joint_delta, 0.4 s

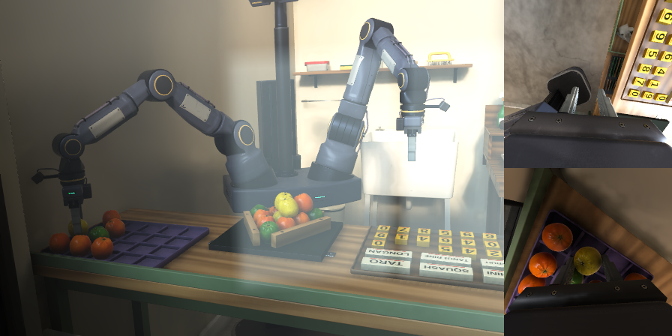R joints 51 38 -14 62 -1 62 24, 329 -690 57, 0 0 -100, -99 -10 0, 51. L joints -27 8 -32 111 -18 62 65, 375 280 183, 0 0 -100, 88 -47 0, 36. Torso joints 532. Base. Camera 1615 -421 443, -97 17 -20, 18 98 -5

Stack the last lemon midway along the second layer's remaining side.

R393377477641459497599496
